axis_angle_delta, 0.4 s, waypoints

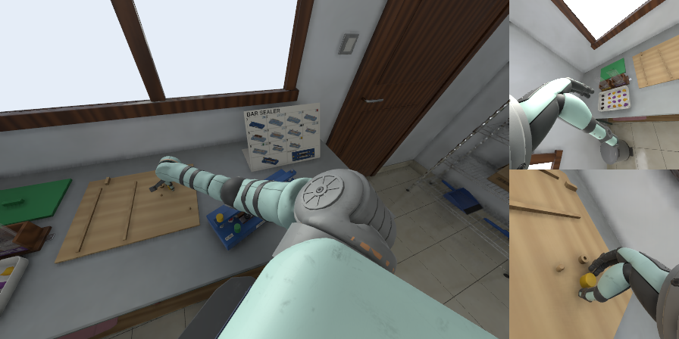R 652 -225 826, 0 0 -100, 98 -17 0, 35, tips 12 15 105, 20 63 105, 6 63 105. L 387 329 1344, 0 0 -100, -100 0 0, 81, tips 13 10 103, 18 -89 104, 3 -90 105. Base. Head -52 44. Camera 72 -64 1449, 40 -57 -72, -79 -62 5

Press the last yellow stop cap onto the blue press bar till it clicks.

right position: 0.0 0.0 0.0; rotation: -0.21 -0.21 0.95 0.8; gripper: 2.0; thumb: 0.0 1.0 -0.1; index: 0.0 -0.7 0.0; middle: 0.0 -0.8 0.0
left position: 0.0 0.0 0.0; rotation: -0.12 0.99 0.07 0.2
